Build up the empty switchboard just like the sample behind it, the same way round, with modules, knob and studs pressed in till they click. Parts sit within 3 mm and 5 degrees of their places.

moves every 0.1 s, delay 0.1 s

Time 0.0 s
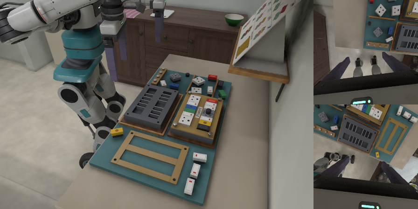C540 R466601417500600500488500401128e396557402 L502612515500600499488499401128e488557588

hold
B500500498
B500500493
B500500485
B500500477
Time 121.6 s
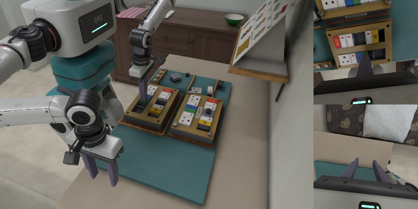C540 R461643335500600500407500537056e386578336 L485647432501600499464500407000e514553496

hold
L500518501
L500520501
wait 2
L500510501
L501499501
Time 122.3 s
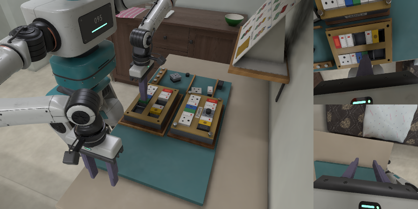C540 R461643335500600500407500537056e386578336 L485647432500600500464500407000e514554496

L503492505500498500500
L507486512500495500540e502488515
L516488526500490500540e505487529
L526494539500484500540e508491544
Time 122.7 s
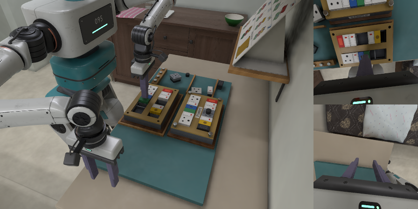C540 R461643335500600500407500537056e386578336 L486644435500600500467500406000e514552500

L532499547500481500540e508495554
L534501551500479500540e504497557
L533502553501478500529
L533503552501478500500
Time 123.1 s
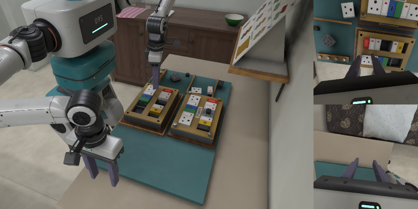C540 R461643335500600500407500537056e386578336 L500642454500600499495499400048e517549523

L534503552501479500500
L534502552501479500500e487506553
L530502546501481499500
L524503537501484499500
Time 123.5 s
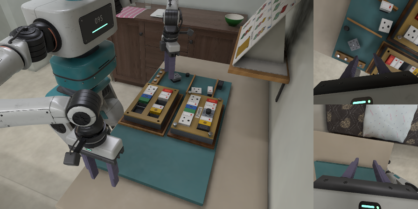C540 R461643335500600500407500537056e386578336 L515643478499600499528499404058e514552549

L515506524501490500500
L508510510
L503514503
L500516500e505514498
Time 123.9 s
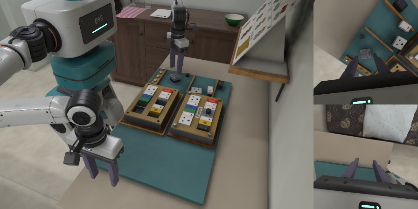C540 R461643335500600500407500537056e386579336 L522646489500600499543500410058e510555559

L500512499
L500507500
L500503500
hold
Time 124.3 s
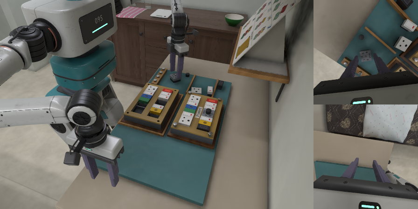C540 R461643335500600500407500537056e386578336 L522651489500600500543500410058e512559559

L500500500500499500500
hold
hold
L500504500
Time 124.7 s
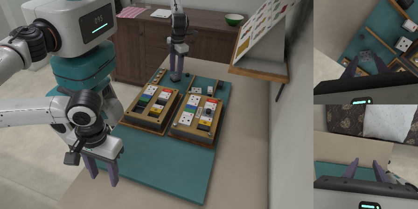C540 R461643335500600500407500537056e386578336 L522651489500600500543500410058e512559559

L500509499
L500509499
L500506500
L500504500
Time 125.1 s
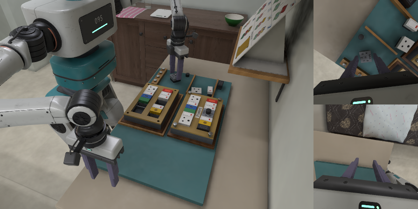C540 R461643335500600500407500537056e386578336 L522654489500600500543500410058e513560558

hold
hold
L500500500500500500460
L500500501500500500460
L500500501500500500460
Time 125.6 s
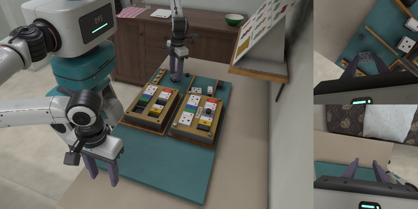C540 R461643335500600500407500537056e386578336 L522655489500600500543500410058e513561558

L500500500
hold
L500500500500500500460
L500500500500500500490
L500500500500500500490
L500500500500500500490
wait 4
L499492496500504500500
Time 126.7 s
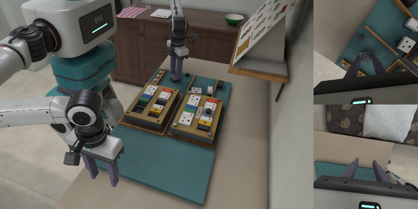C540 R461643335500600500407500537056e386578336 L522655489500600500543500410044e513561558

L497482491500510500500
L494469480500522500500
L491461470500534500500e505481477
L489469465500540500500e507482470
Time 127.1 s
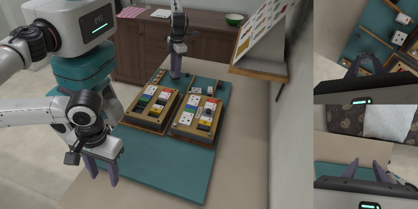C540 R461643335500600500407500537056e386578336 L521647484500600500526500404044e513558556

L488482463500542500500e509490466
L488492462500544500500e509495463
L488497461500544501500
L487499461500544501500
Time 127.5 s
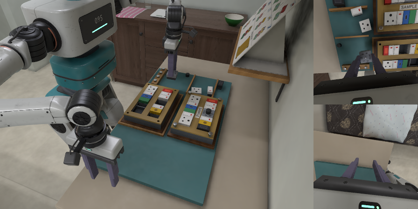C540 R461643335500600500407500537056e386578336 L516638468501600500463501407044e517552540

L488499462499544500500
L488498463499544500500e503504464
L488498462499544500500e501504463
L488498461499544500500e499504463
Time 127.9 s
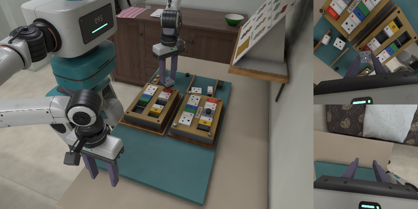C540 R461643335500600500407500537056e386578336 L510637451500600501413500452044e519554523

L488499463500543500500e497505464
L489498466500540500500e496507467
L491499470499535500500e495506471
L494503480499523500500
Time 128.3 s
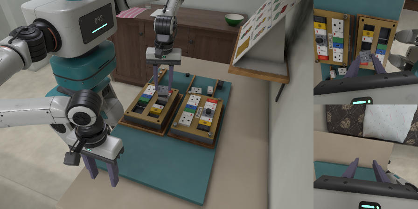C540 R461643335500600500407500537056e386578336 L504636434500600501401500515044e518557507

L497508490499511500500
L500513497
L500516500
L499513500
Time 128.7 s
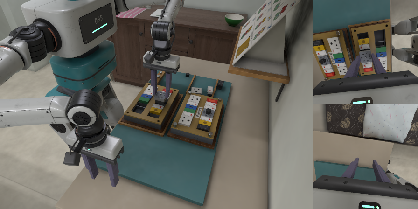C540 R461643335500600500407500537056e386578336 L503640429500600500407500537044e517559501

L500507500
L500503501
hold
L500500500
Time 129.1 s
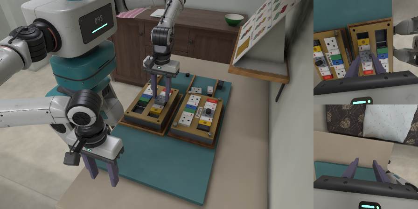C540 R461643335500600500407500537056e386578336 L503643429500600500407500537044e517562501

hold
L500500500
L500502499
L500505499
L500506499
